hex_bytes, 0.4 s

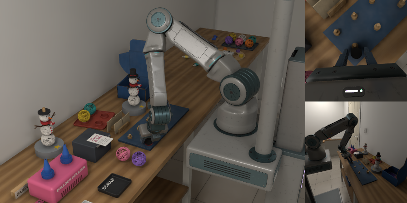R -25 917 1416, -21 82 54, 93 0 36, 44. Base. Camera 952, 0 46 89, 100 1 0

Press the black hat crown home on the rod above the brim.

7F9806810800800800D9E800800800
